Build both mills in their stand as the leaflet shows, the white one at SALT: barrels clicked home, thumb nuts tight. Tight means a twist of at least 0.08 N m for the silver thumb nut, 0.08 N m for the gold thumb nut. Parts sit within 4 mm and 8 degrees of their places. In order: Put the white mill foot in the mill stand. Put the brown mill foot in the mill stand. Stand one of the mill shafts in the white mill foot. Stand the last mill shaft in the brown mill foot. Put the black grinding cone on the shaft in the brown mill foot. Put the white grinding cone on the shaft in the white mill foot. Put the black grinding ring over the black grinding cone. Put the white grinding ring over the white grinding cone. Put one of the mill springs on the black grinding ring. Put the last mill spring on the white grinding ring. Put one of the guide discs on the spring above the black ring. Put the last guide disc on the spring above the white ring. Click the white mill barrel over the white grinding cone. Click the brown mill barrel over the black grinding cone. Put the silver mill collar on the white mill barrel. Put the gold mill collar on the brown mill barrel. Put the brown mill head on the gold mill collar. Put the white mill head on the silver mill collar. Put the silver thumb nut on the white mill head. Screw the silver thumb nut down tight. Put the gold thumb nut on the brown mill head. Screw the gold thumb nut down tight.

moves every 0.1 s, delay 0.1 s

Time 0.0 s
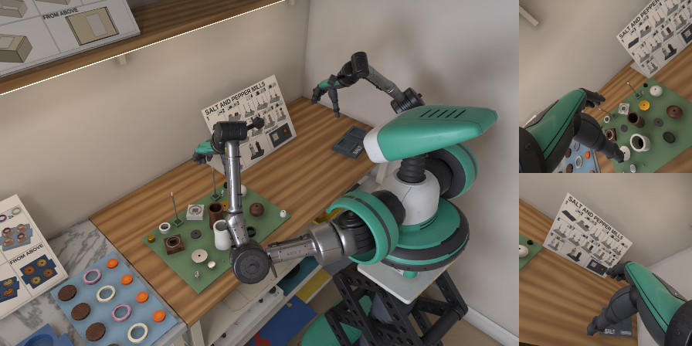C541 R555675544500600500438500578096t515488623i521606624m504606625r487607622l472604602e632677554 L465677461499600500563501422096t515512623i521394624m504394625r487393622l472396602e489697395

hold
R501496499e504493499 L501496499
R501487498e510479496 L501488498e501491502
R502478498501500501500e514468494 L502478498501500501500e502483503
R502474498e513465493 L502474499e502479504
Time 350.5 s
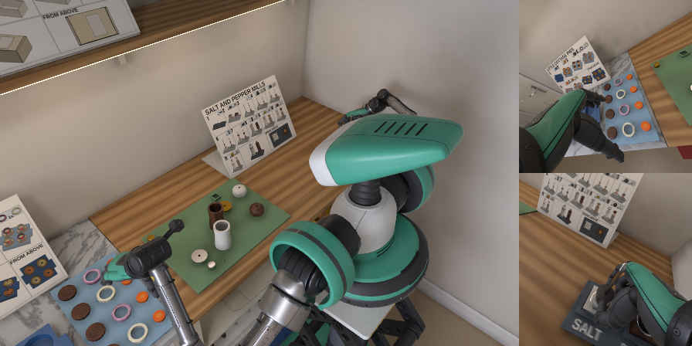C541 R592737593480594472417499556018t518524607i517568608m506545563r490543556l478542551e638686514 L422696378499600500588501453096t515512623i521394624m504394625r487393622l472396602e479713326

Rt500499500i500501500
hold
Rt499497500i499502500
Rt499497500i499502500
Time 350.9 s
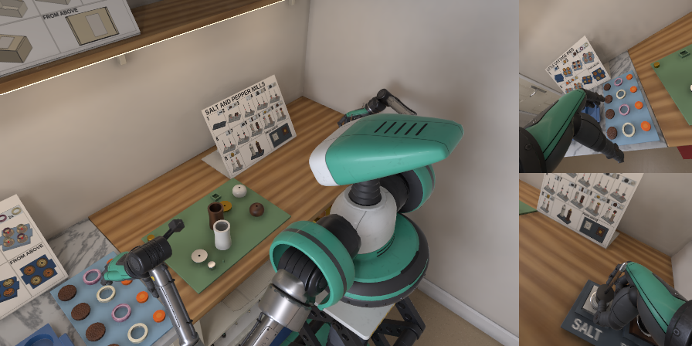C541 R593738593480594472417499556019t518523607i517569608m506545563r490543556l478542551e638686514 L422696378499600500588501453096t515512623i521394624m504394625r487393622l472396602e479713326

Rt498494501i499507500m500500502r500499501l500499501
Rt498495500i499507499m500499506r500500503l500500503
Rt499497500m500500506r500499504l500499504
Rm500500506r500497505l501497504
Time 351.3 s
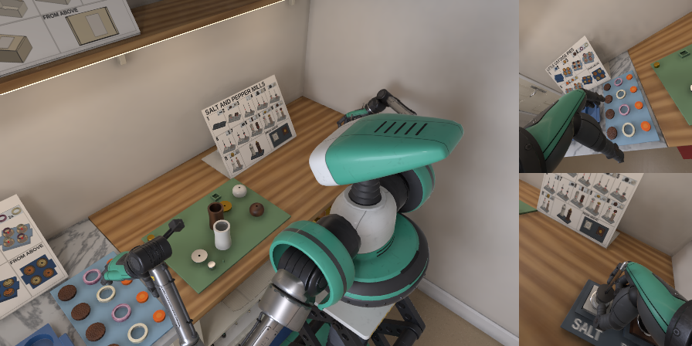C541 R592738593480594472417499556028t516517607i516576608m506544565r490543557l478541552e638686514 L422696378499600500588501453096t515512623i521394624m504394625r487393622l472396602e479713326

R500498500m500500505r500498506l501498504
R500488500m500499504l501499504
R500475500
R500460500m500500502r500500502
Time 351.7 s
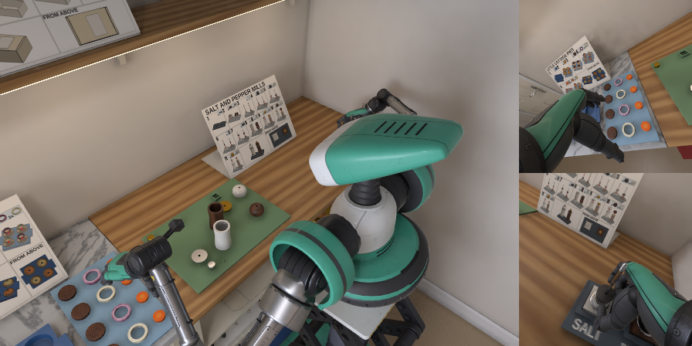C541 R592736593480594472417499556029t516516607i516578607m506544573r490540564l479539558e638685514 L422696378499600500588501453096t515512623i521394624m504394625r487393622l472396602e479713326

R499450500l500500501
R496446497500499500500
R491447494500497500500
R481452487500494500500
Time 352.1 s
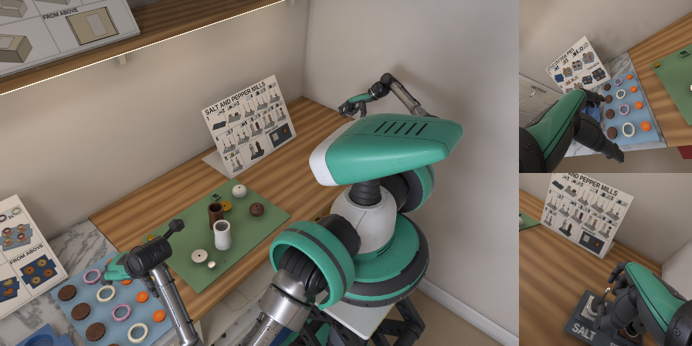C541 R592717593481594472417499555029t516516607i516578607m506544574r490540566l479539560e639680514 L422696378499600500588501453096t515512623i521394624m504394625r487393622l472396602e479713326

R472460480500492500500
R463474473500490499500
R458487468500488499500
R456498466501487500500
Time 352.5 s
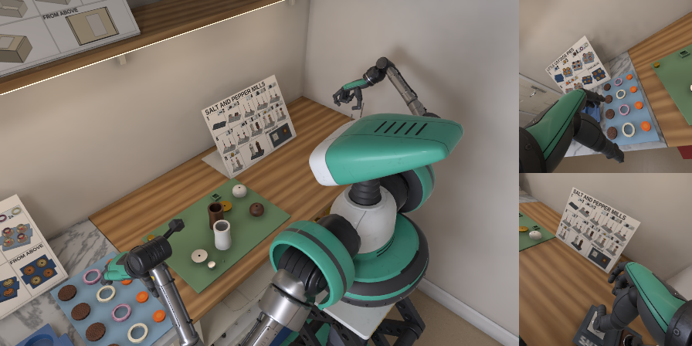C541 R581700585485594471411500546029t516516607i516578607m506544575r490540566l479539560e637680515 L422696378499600500588501453096t515512623i521394624m504394625r487393622l472396602e479713326

R455504466501486501500
R455506466500486500500
R455506467500487500500e488511506
R455507467501487500500
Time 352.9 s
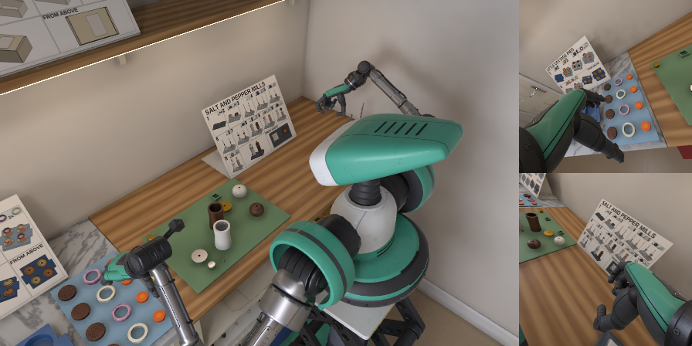C541 R563701570491595470404500528029t516516607i516578607m506544575r490540566l479539560e636682516 L422696378499600500588501453096t515512623i521394624m504394625r487393622l472396602e479713326

R455507465501487501500
R456507464501487501500
R457506464501487501500
R458507464501487500500
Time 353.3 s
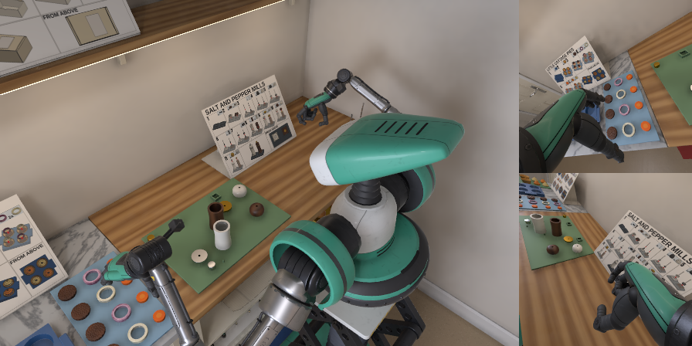C541 R545704555497595470400500509029t516516607i516578607m506544575r490540566l479539560e629688519 L422696378499600500588501453096t515512623i521394624m504394625r487393622l472396602e479713326

R458507463501487500500
R459507462500487500500
R460507461500487501500e470511506
R461508460501487501500
